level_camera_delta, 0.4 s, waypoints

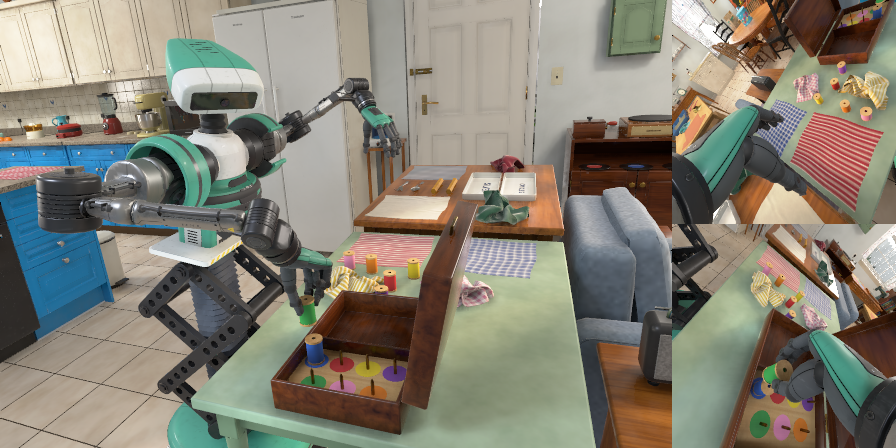R -93 417 790, 1 100 0, 53 -1 85, 24, tips 14 26 125, 24 65 126, 6 66 125, -10 43 56, -22 42 51. L 106 259 1435, 0 100 0, -56 0 83, 96, tips 15 12 123, 21 -106 124, 4 -106 125, -13 -107 122, -28 -104 102. Base. Camera 564, -3 32 95, 100 9 0

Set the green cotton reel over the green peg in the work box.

R505515420500498501485t502516496i499492498m500493497r500500500l501499501 L500500500 B500500500
